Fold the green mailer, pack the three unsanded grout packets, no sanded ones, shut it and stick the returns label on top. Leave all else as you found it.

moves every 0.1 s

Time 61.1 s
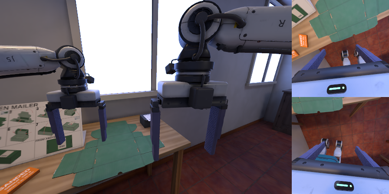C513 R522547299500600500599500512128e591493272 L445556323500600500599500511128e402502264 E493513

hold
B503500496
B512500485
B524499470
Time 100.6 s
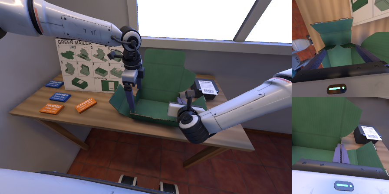C547 R544597338517550585598500480002e590516285 L486591336500600501520499598127e422502302 E508547

R500502501499500500540
R500502501500500499539
hold
R500500501500500500500
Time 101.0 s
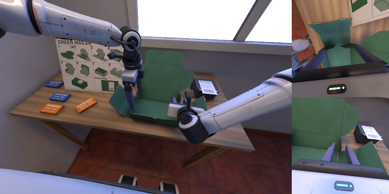C547 R544598338517550585598500480044e590516285 L486591336500600502520498598127e422502302 E508547

hold
L499507499501500500483
L499507497
R498496492 L498508495501500500466
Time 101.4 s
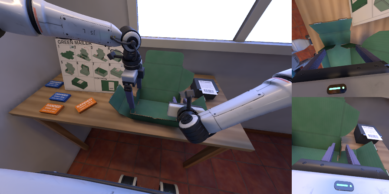C547 R544598337517550585598500480044e590516285 L486591336500600502520498598118e422502302 E508547

R495486475 L498509494
R496477466498500501503 L498509494499500500469
R504474471494500502500 L498509494
R516473481489500503508 L498507495499500501483
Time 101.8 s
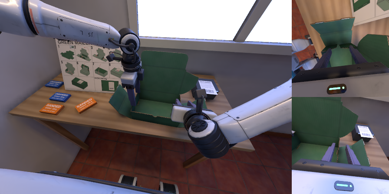C547 R544588325516556582598501480044e593510281 L486592334501600502520498598067e421502302 E508547

R527472490483500505500 L498507494
R534473496481500507511 L499506495
R536477497483500507500
R539484495486499506500
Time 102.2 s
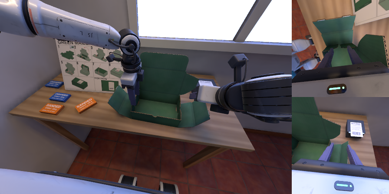C547 R559577322510575565598505480055e616501255 L486592333500600502520498598059e421502302 E508547

R543494493491499505500e541529446 L499507498499500500500
R548501491494500504500e536540449
R550503491495500503500e527541451
R543507492495500503500e519539459
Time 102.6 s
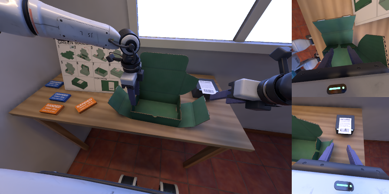C547 R580577319503582558598510480055e632516232 L486592333500600502520498598059e421502302 E508547

R533518494496500502500e511531471
R520531496498500502500e505521482
R507541499500500502500e502518494
R491535502501501503500
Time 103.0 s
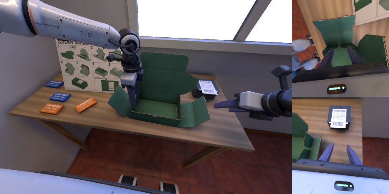C547 R586591317500583555597513480055e635527223 L486592333500600502520498598059e421502302 E508547

R471513506503501505500
R457491509505501505500
R453482509506501503500
R454482509505500501500
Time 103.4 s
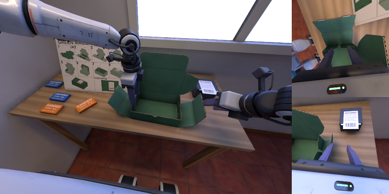C547 R568587321496579562596520480055e633523235 L486592333500600502520498598059e421502302 E508547

R454485510505500500500
R457491509505501499500e475479548
R461499507504501499500
R466506507504500500500
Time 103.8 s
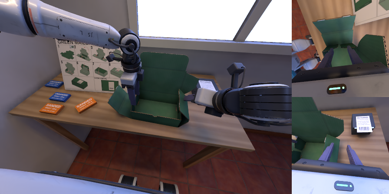C547 R550584324498574567596520480055e622514256 L486592333500600502520498598059e421502302 E508547

R469513507504500500500
R473516506504500499500
R476516505503500499500
R483517503502501497492
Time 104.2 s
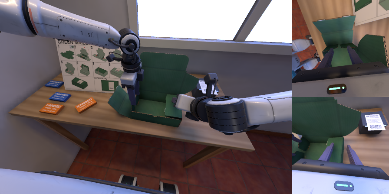C547 R539590327500570572596520480056e611517271 L486592333500600502520498598059e421502302 E508547

R491518501500500493500
R498518500498499490481
R503517500497500489500
R505515500497500490490e482499512
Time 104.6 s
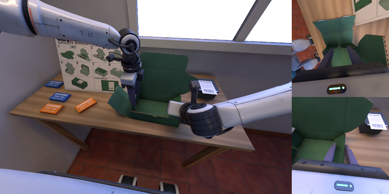C547 R539597327511570570598506479033e601519280 L486592333500600502520498598059e421502302 E508547

R507514499498500492487
R508510499499500495490
R507508499498500498490
R507505499498500499477
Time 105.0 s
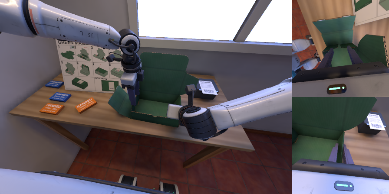C547 R541600326514570570598500480015e598519281 L486592333500600502520498598059e421502302 E508547

hold
R503501500
R502501500499501500500
hold
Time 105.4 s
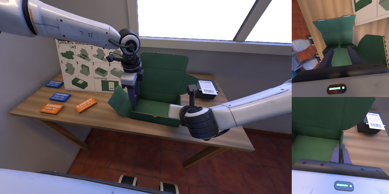C547 R541600326514570570598501480009e599519281 L486592333500600502520498598059e421502302 E508547

hold
R501500500
L503501495500502500478
L511489489500507500500
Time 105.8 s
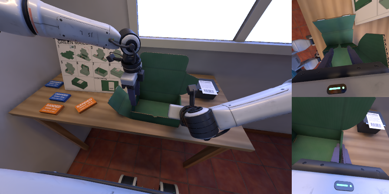C547 R542600326514571569598500480008e600519280 L487592332500600502522499597059e421501301 E508547

L522481486500514500469
L531485489501522501500
L535494492501527502460e530498504
L537497492501529501476e531500504
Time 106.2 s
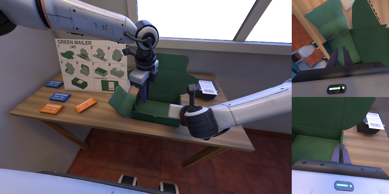C547 R542600326515571569598500480008e599519280 L500586327499600503554498584018e430499302 E508547

L537497491502529501489
L536498491502529501500
L536498492501529501490
L536498493501529500500
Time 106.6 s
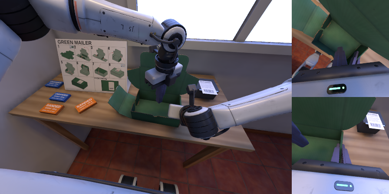C547 R542600326515571569598500480008e599519281 L516585323499600505585498553000e443502303 E508547

L535499496502529501500
L534501502502529501500
R500500500500500500507 L533503506501529501500
R499500500 L532504509501529500500
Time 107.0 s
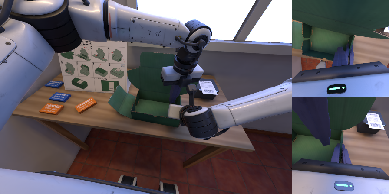C547 R542600326515571569598500480008e599519281 L531586324500600507599499511000e457507304 E508547

L529506509502527500500
R499500500 L525510508502524500500
L519513506502517500500
R500502500 L509514503501508500500e510506498
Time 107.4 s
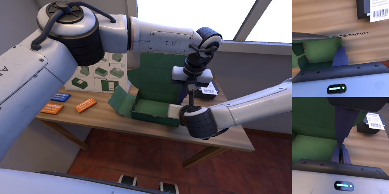C547 R541600326515571569598500479009e599519281 L541590327502600508598500480000e467513303 E508547

R500505500 L502513501
R500511500 L500515501
R500516500 L500517501
R500519500 L500517501
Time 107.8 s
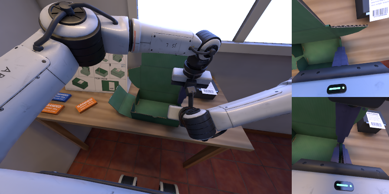C547 R542602327514570570598501480009e599521282 L541591328503600509598499480000e468514304 E508547

R500519500
R500517501
R500517501
R500517501
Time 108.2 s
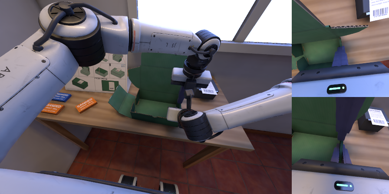C547 R542606327515570569598500479009e598523283 L541591328503600509598499480000e468514304 E508547

R500514501499499500510 L500517501500500499500
R500507501500499500506 L500518501499500495500
R500502501500500500500 L500519501498500493500
R500499502 L500520501498500492500
